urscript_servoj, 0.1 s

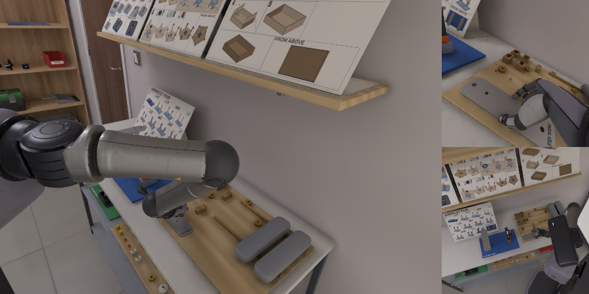R joints 97 81 23 128 -13 54 -24, 355 -266 23, 29 31 -91, 73 -68 0, 24, tips 14 14 105, 13 64 105, 6 38 54, -9 36 48. Torso joints 820. Base. Camera -292 -486 655, 88 9 -47, 13 -99 5
servoj([1.6902, 1.4142, 0.4069, 2.2424, -0.2333, 0.9468, -0.4203])
rq_move(178)
set_thumb([0.014, 0.014, 0.105])
set_index([0.013, 0.064, 0.105])
set_middle([0.006, 0.038, 0.054])
set_ring([-0.009, 0.036, 0.048])
set_torso([0.820])
set_base([0.000, 0.000, 0.0000])

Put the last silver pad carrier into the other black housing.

servoj([1.7589, 1.4646, 0.4117, 2.2918, -0.1474, 0.9699, -0.5088])
rq_move(224)
set_thumb([0.014, 0.029, 0.101])
set_index([0.015, 0.047, 0.101])
set_base([0.000, 0.000, -0.0001])
